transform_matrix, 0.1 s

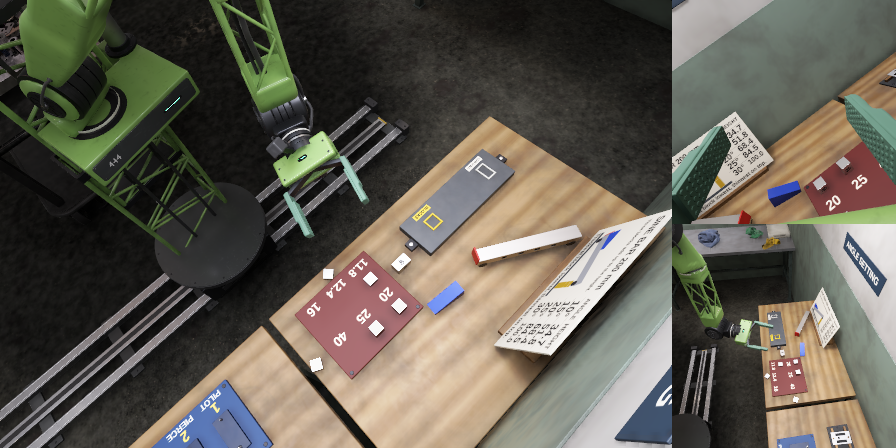R 789 66 292, 87 -48 -11, -49 -83 -28, 104. Base. Camera 1061 -144 931, -36 27 -89, 80 59 -14
matrix: -0.039 -0.487 0.873 0.789 -0.298 -0.828 -0.475 0.066 0.954 -0.279 -0.113 0.292; gripper: 0.104
base: 0.000 0.000 0.000

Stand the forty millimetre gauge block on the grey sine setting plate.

matrix: -0.039 -0.486 0.873 0.789 -0.299 -0.828 -0.474 0.066 0.953 -0.280 -0.113 0.292
base: 0.009 0.044 0.034
